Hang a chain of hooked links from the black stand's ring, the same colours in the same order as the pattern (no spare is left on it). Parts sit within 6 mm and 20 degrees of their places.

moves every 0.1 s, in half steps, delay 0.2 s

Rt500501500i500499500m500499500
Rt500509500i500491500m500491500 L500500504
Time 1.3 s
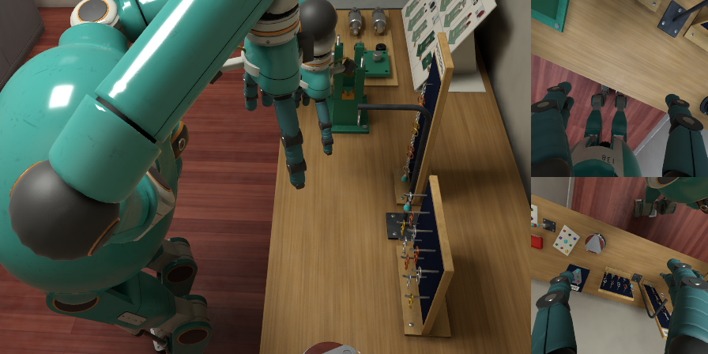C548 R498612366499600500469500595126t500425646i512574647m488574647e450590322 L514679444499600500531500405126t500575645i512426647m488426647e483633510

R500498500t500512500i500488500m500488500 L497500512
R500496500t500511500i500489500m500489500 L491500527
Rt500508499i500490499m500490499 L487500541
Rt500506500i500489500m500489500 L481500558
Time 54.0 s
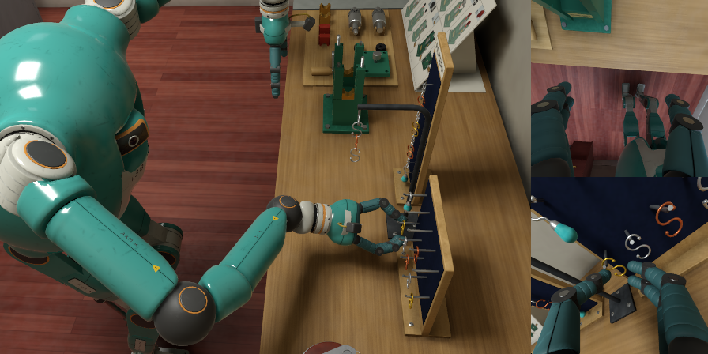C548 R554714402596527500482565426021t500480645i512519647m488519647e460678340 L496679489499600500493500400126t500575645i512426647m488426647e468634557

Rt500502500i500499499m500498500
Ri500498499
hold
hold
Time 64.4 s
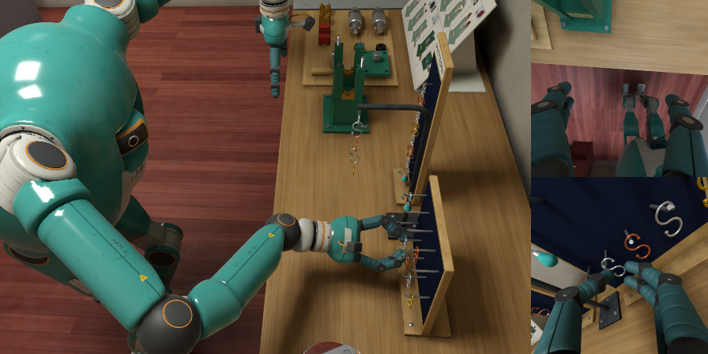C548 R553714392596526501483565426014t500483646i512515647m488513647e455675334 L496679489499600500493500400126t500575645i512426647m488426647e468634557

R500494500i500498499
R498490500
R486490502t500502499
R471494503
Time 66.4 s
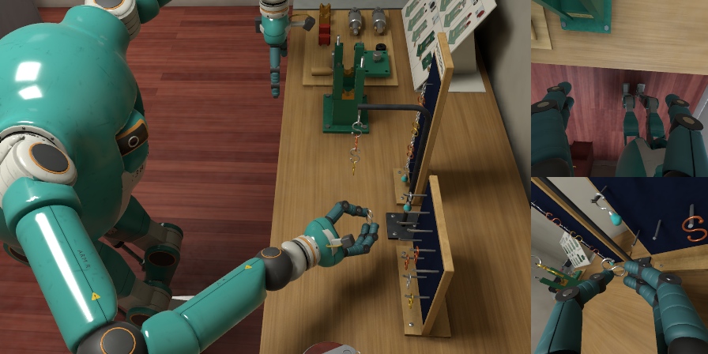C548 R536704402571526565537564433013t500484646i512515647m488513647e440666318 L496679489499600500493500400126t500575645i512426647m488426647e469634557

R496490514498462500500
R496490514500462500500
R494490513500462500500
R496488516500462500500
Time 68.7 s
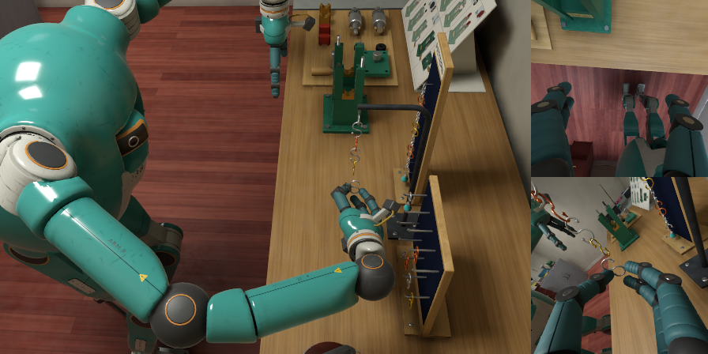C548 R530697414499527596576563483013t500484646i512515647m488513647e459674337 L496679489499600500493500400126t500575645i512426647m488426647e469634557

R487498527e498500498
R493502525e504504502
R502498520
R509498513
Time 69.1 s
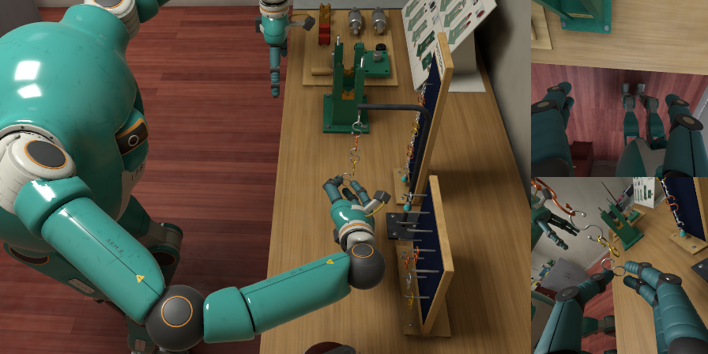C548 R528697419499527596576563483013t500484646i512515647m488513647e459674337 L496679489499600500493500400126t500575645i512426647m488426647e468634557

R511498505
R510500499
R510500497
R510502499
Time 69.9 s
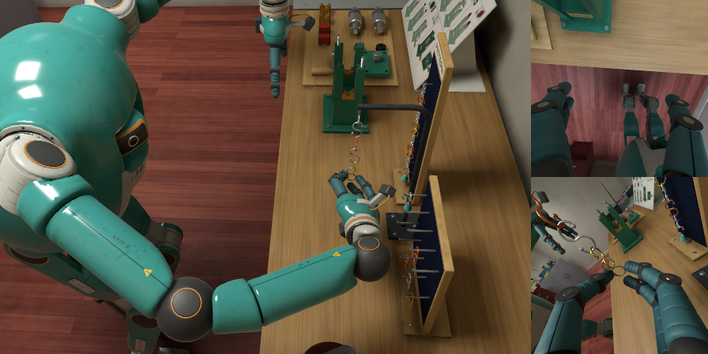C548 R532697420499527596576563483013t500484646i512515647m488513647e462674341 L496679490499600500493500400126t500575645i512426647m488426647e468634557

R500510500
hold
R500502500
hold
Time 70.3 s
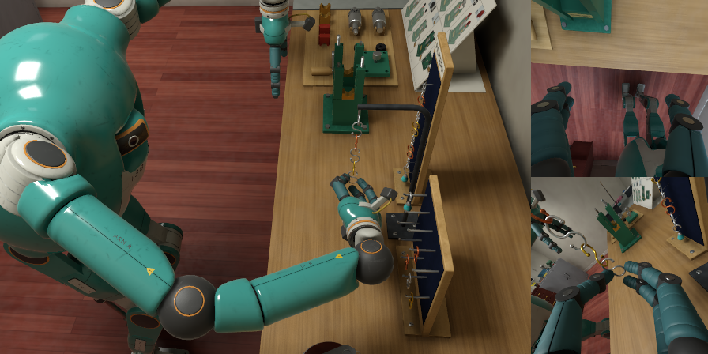C548 R532699420499527596576563483013t500484646i512515647m488513647e462675342 L496679489499600500493500400126t500575645i512426647m488426647e468634557

hold
Ri500499500
R500500500t500501500
Rt500499500i500501500m500501500
Rt500497500i500502500m500503500
Rt500496500i500504500m500504500
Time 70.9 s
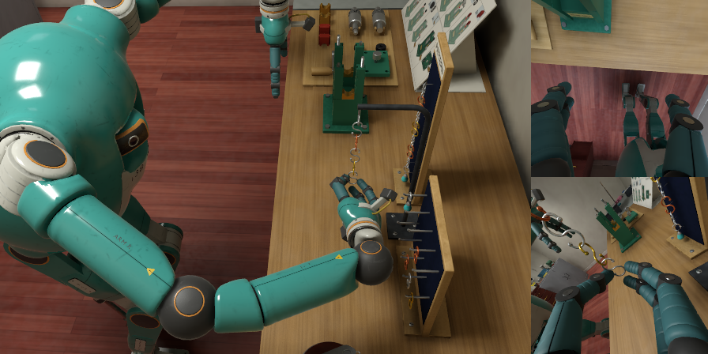C548 R532700420499527596576563483013t500484646i512515647m488513647e462675342 L496679489499600500493500400126t500575645i512426647m488426647e468634557

Rt500495500i500505500m500506500
Rm500506500
Rt500498500
hold
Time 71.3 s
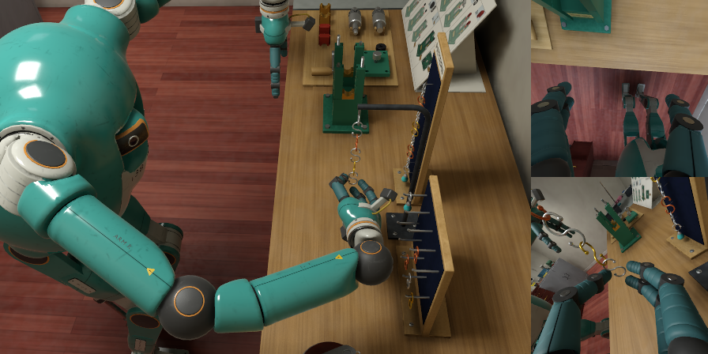C548 R532700420499527596576563483022t500479646i512519647m488517647e462675342 L496679489499600500493500400126t500575645i512426647m488426647e468634557

hold
hold
hold
hold
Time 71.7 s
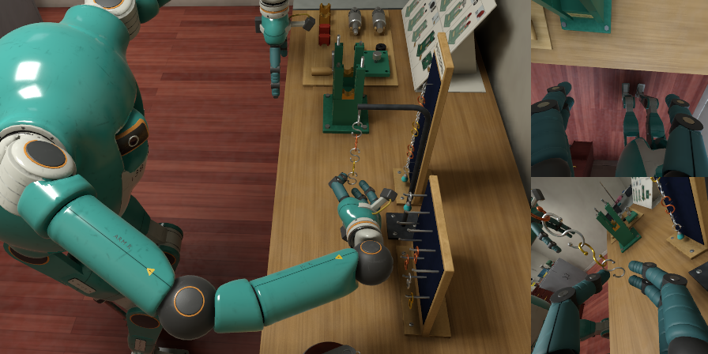C548 R532700420499527596576563483025t500478646i512521647m488521647e462675342 L496679489499600500493500400126t500575645i512426647m488426647e468634557

R499500492t500502500i500499500m500499500
R498500480
R498502464500502502500
R497502453500506502500
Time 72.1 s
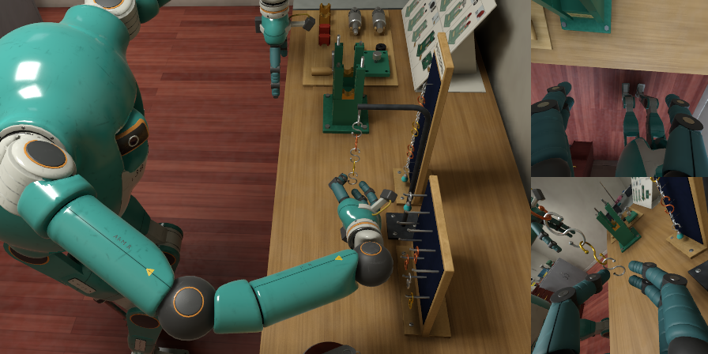C548 R532700418499527596576563483024t500479646i512520647m488520647e461675341 L496679490499600500493500400126t500575645i512426647m488426647e468634557

R499506456500516500500
R500510464502526500500
R503510470502532500500
R505510474500532500500
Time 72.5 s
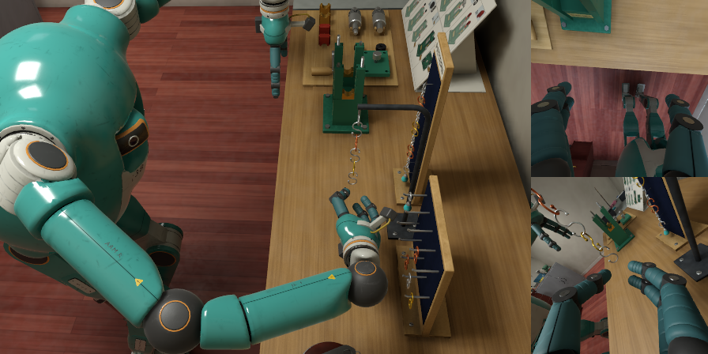C548 R532701409510527596573563475023t500480646i512520647m488520647e455676333 L496679489499600500493500400126t500575645i512426647m488426647e468634557

R503512476500534500500
R503512478500536500500
R503512478500536500500e459492467
R505510478500534500500
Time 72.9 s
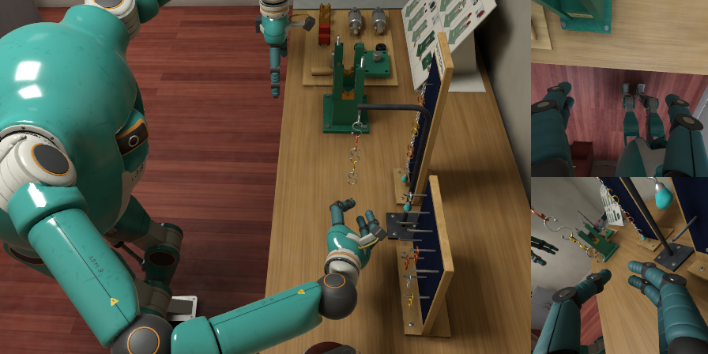C548 R533703404534527590564564457023t500480646i512520647m488520647e444676325 L496679489499600500493500400126t500575645i512426647m488426647e468634557

R505512478500536500500
R504512480500536500500
R504510480500536500500
R506510481500536500500
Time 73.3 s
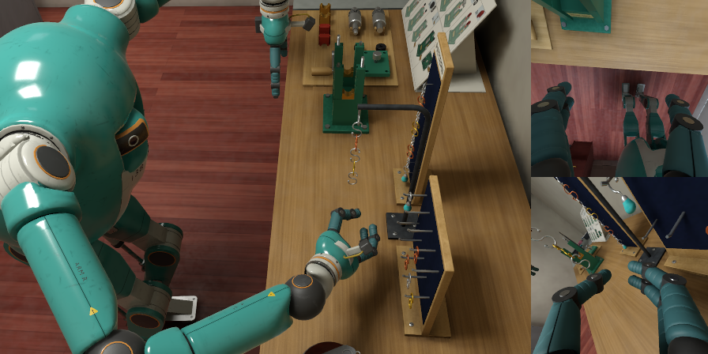C548 R535706399557527578550564441023t500480646i512520647m488520647e437674319 L496679489499600500493500400126t500575645i512426647m488426647e468634557

R506512481500538498500
R506510483500538498500
R506510481502538500500
R506510479500538500500e516478502
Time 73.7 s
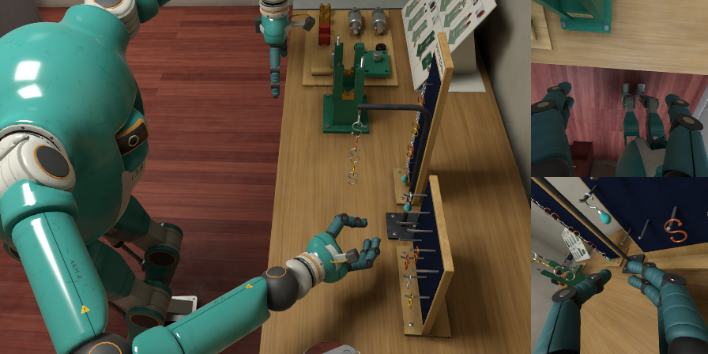C548 R536708395576527559532564430023t500480646i512520647m488520647e436668317 L496679489499600500493500400126t500575645i512426647m488426647e468634557

R506512479500538500500
R508512479500538500500
R508510481500538500500
R508514481500538500500
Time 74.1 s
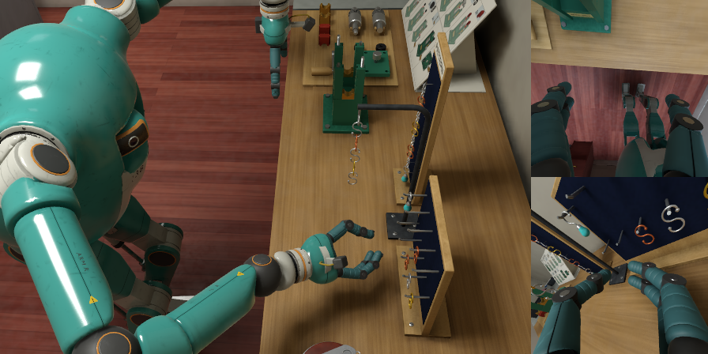C548 R538711389589527536511564424023t500480646i512520647m488520647e440665318 L496679489499600500493500400126t500575645i512426647m488426647e469635557

R510514481500536500500
R512512481500534500500
R516508484500530500500
R520506486500522500500
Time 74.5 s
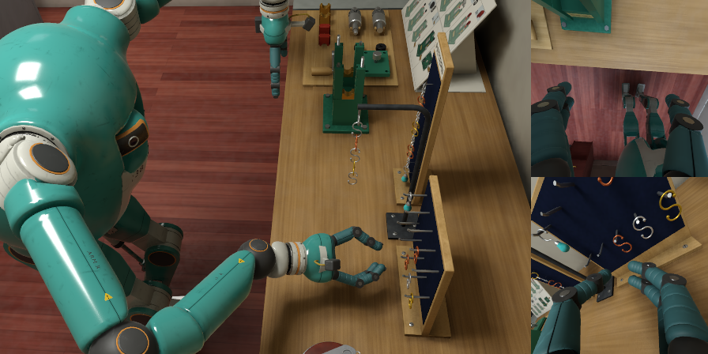C548 R540714385596527511490564424023t500480646i512520647m488520647e444670322 L496679489499600500493500400126t500575645i512426647m488426647e469634557

R521502492500512500500
R521500496
R512500499
hold
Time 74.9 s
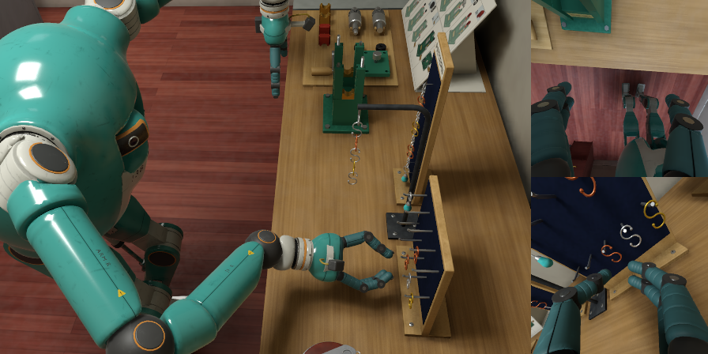C548 R545714382596527500482564425023t500480646i512520647m488520647e447673325 L496679489499600500493500400126t500575645i512426647m488426647e469634557

R500500500
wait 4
R504500500
R508500499
R516500500502500500500
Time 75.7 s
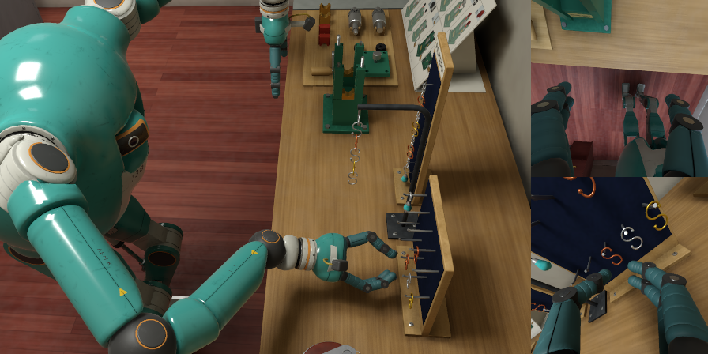C548 R546714382596527500482564425023t500480646i512520647m488520647e448673325 L496679489499600500493500400126t500575645i512426647m488426647e469634557

R520498498502502498500
R520498498
R518498498
R516498500
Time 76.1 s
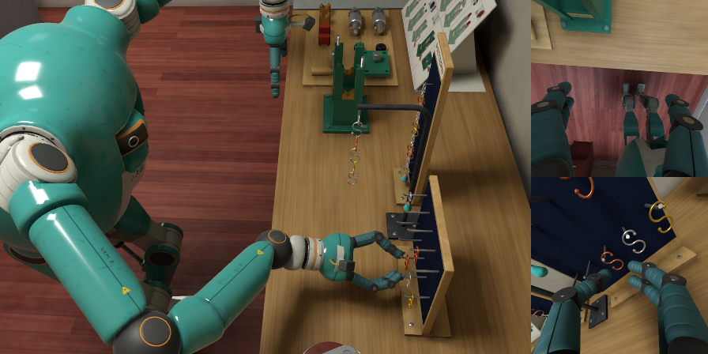C548 R549714382596527500482565426023t500480646i512520647m488520647e449673327 L496679489499600500493500400126t500575645i512426647m488426647e469634557

R510500499
hold
hold
R500500500t500505500i500495500m500496500
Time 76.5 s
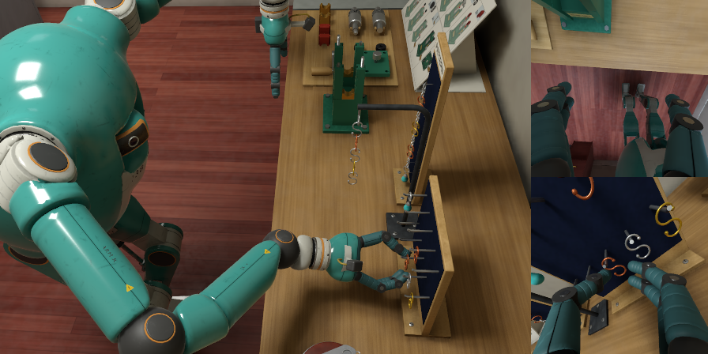C548 R552714382596527500482565426023t500480646i512520647m488520647e450673328 L496679489499600500493500400126t500575645i512426647m488426647e469634557

Rt500506500i500494500m500495500
Rt500506500i500494500m500495500
Ri500495500m500495500
Rt500501499i500498499m500501500
Rm500501500
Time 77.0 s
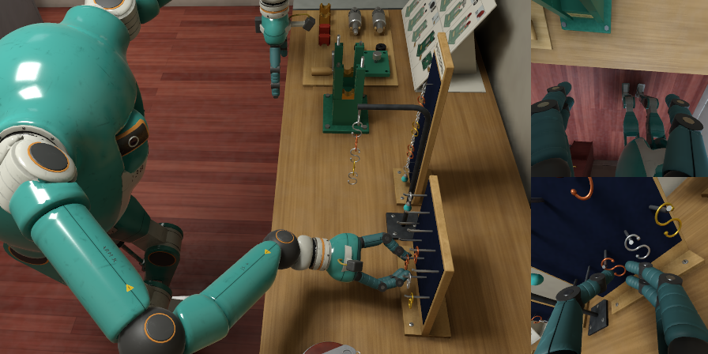C548 R552714382596527500482565426013t500485646i512516648m488515647e450673328 L496679489499600500493500400126t500575645i512426647m488426647e469634557

hold
Ri500499499
hold
hold
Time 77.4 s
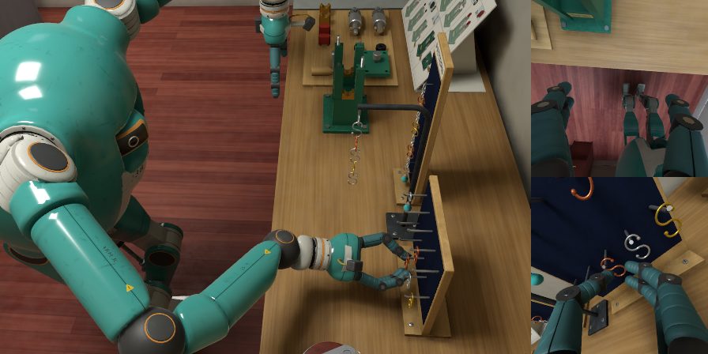C548 R552714382596527500482565426014t500484646i512515647m488515647e450673328 L496679489499600500493500400126t500575645i512426647m488426647e469634557

R500496500
R498490500
R488490501
R478494501
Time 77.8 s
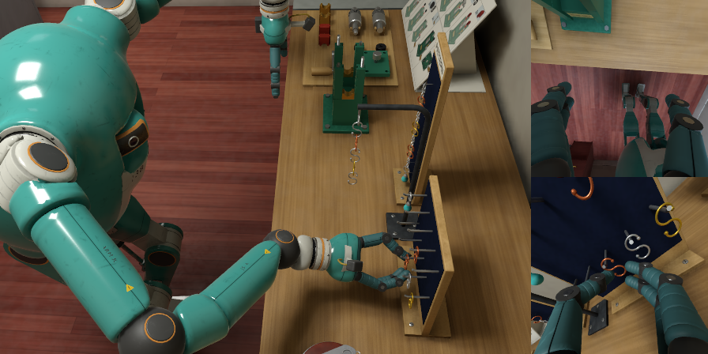C548 R552713382596527500482565426014t500484645i512516647m488515647e450673328 L496679489499600500493500400126t500575645i512426647m488426647e469634557

R465496504
R459494507502500500500
R455492525
R452490549502502498500
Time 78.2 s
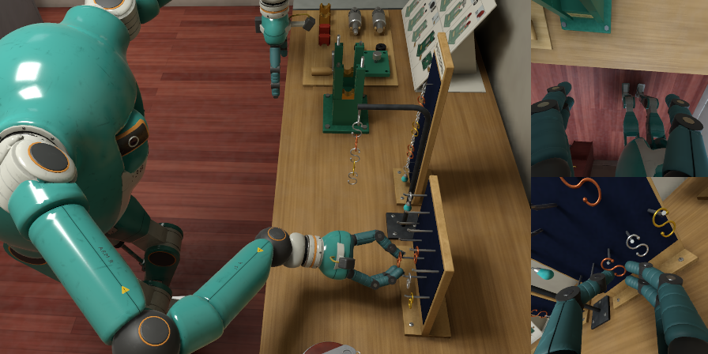C548 R546712382596527500482565426014t500484645i512516647m488515647e447672325 L496679489499600500493500400126t500575645i512426647m488426647e469635557

R452488571504502498500
R452486583504502498500
R450484583504502498500
R444486582
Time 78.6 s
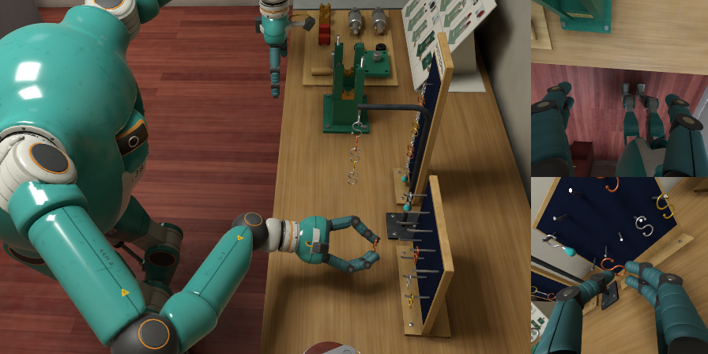C548 R535709394596526500482567428014t500484645i512516647m488515647e450677329 L496679490499600500493500400126t500575645i512426647m488426647e469634557

R450488581
R461490578
R478492570e533522560
R493494558
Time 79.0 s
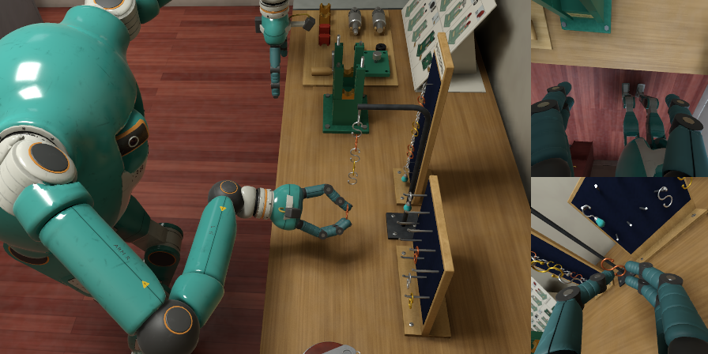C548 R523706414597526500481568429014t500484645i512516647m488515647e456685340 L496679489499600500493500400126t500575645i512426647m488426647e469634557

R501498540
R501500524
R501498510
hold
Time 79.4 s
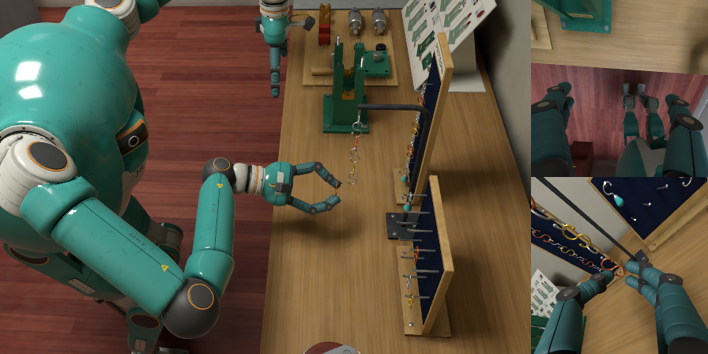C548 R522705423597526499481568429014t500484645i512516647m488515647e461687349 L496679490499600500493500400126t500575645i512426647m488426647e469634557

hold
hold
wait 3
R507502505500500498500
R513502510498500496500
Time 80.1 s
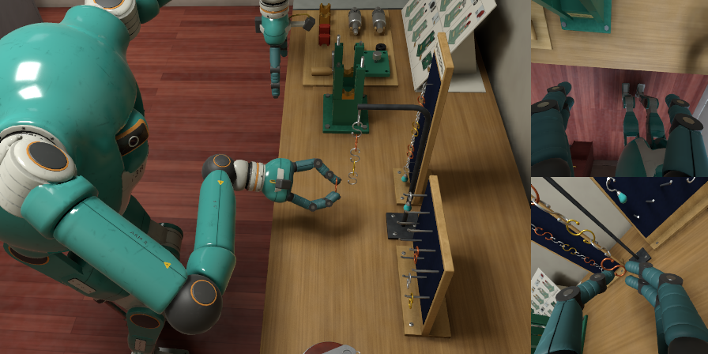C548 R523705423597526499482568429014t500484645i512516647m488515647e461687349 L496679489499600500493500400126t500575645i512426647m488426647e469634557

R518500516
R524500517
R527498513
R526498505
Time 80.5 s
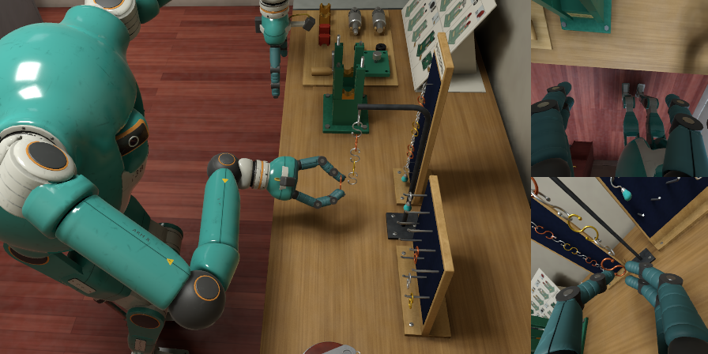C548 R527706427597524499483568429014t500484645i512516647m488515647e462687352 L496679490499600500493500400126t500575645i512426647m488426647e468634557

R518498498
R511498493
R505498489
R501500488
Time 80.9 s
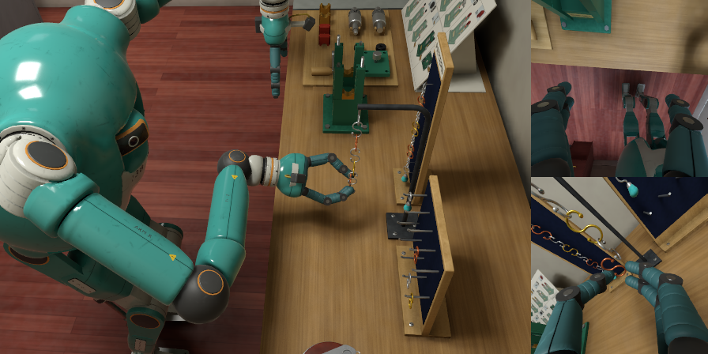C548 R531705426597524499483568429014t500484645i512516647m488515647e463686353 L496679489499600500493500400126t500575645i512426647m488426647e469634557

R499504490
R497504490
R497506492
R499508492
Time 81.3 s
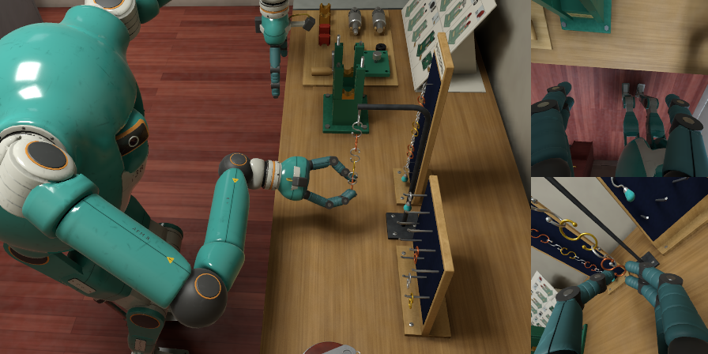C548 R531705424597524499483568429014t500484645i512516647m488515647e462686351 L496679489499600500493500400126t500575645i512426647m488426647e468634557

R501510494
R500510498
R500508500
R500506500
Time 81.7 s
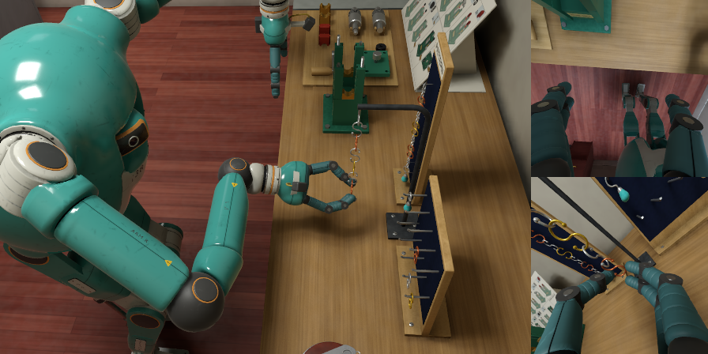C548 R530707423597524499483568429014t500484645i512516647m488515647e462686350 L496679489499600500493500400126t500575645i512426647m488426647e468634557

hold
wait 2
Ri500499500
Rt500501500i500499500
Rt500498500i500502500m500502500
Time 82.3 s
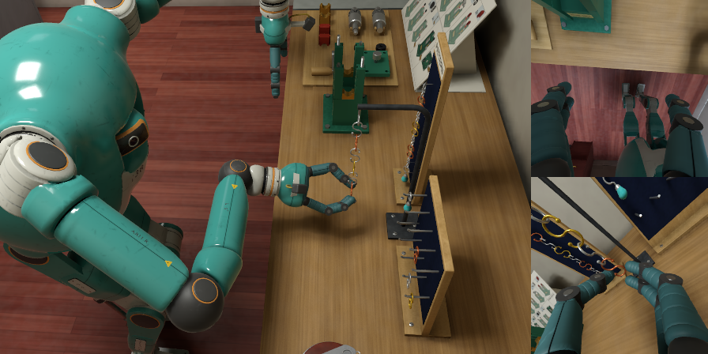C548 R530708423597524499483568429014t500484645i512516647m488515647e461687350 L496679489499600500493500400126t500575645i512426647m488426647e468634557

Rt500497500i500503500m500503500
Rt500495500i500504500m500505500
Rt500495500i500504500
hold
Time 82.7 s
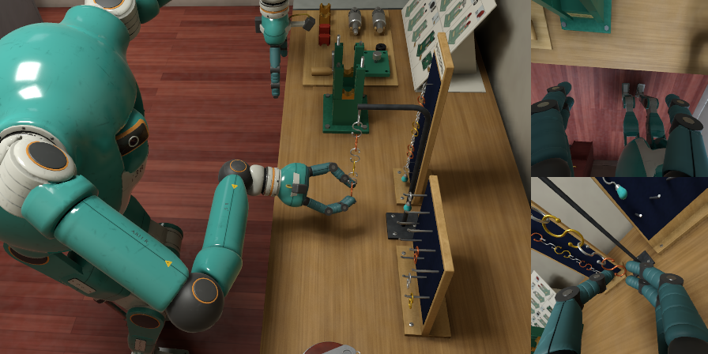C548 R530708423597524499483568429018t500482645i512518647m488517647e461687350 L496679489499600500493500400126t500575645i512426647m488426647e468634557

hold
hold
hold
R492500501t500501500i500498500m500499500
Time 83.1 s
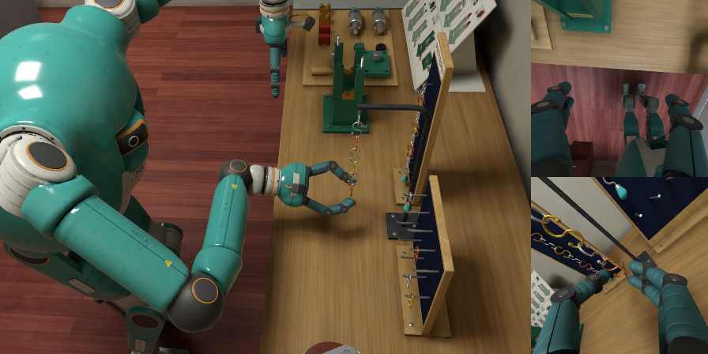C548 R530708423597524499483568429025t500478646i512521647m488520647e461687350 L496679489499600500493500400126t500575645i512426647m488426647e469634557

R480500500
R465502488
R461504471t500501500
R477506441
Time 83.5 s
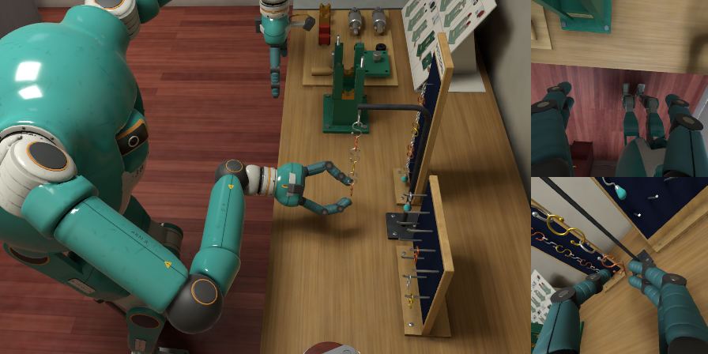C548 R525708421597524499483568429023t500479645i512519647m488520647e460687348 L496679490499600500493500400126t500575645i512426647m488426647e468634557

R502510416498500502500
R533514409496498504500
R554516412494496503500
R555514408496498504500
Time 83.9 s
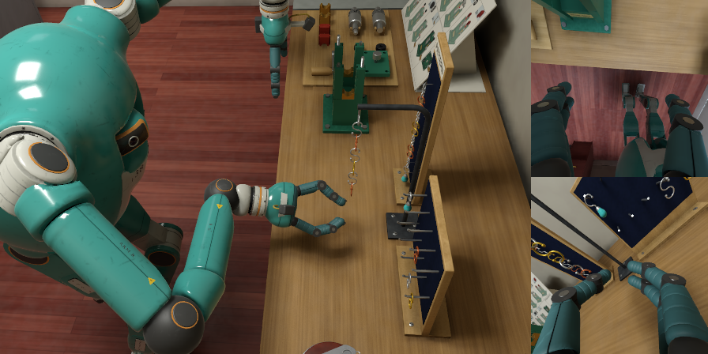C548 R526710406597525500482566427022t500480645i512519647m488520647e453682335 L496679489499600500493500400126t500575645i512426647m488426647e468634557

R543512402
R534510399498500502500
R527508402
R527506421
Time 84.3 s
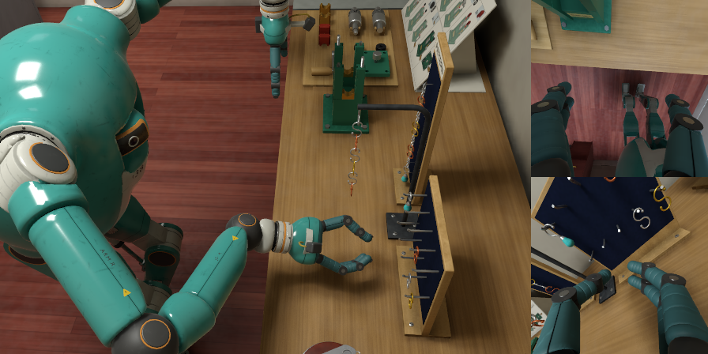C548 R537713386596527500482564426022t500480645i512519647m488520647e446673324 L496679489499600500493500400126t500575645i512426647m488426647e468634557

R531506443
R528504469
R521500488
R512498499
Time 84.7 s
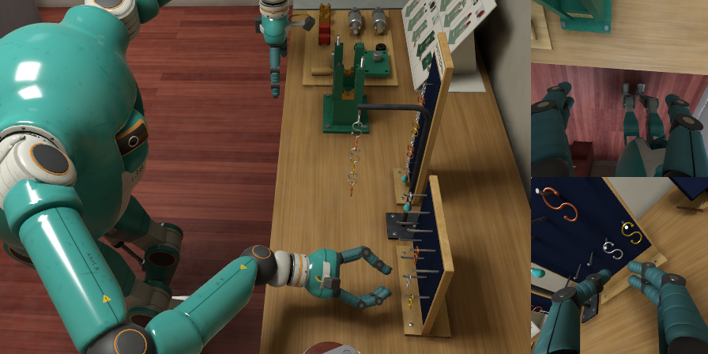C548 R543715372596527500482564425022t500480645i512519647m488520647e442669320 L496679489499600500493500400126t500575645i512426647m488426647e468634557

hold
hold
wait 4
R504500500
R510500501502498500500
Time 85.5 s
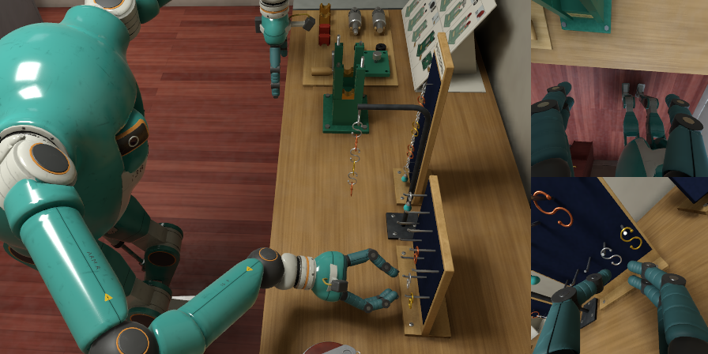C548 R544714372596527500482564425022t500480645i512519647m488520647e443669321 L496679489499600500493500400126t500575645i512426647m488426647e469634557

R516500500
R520498498502500500500
R520498498
R520498498
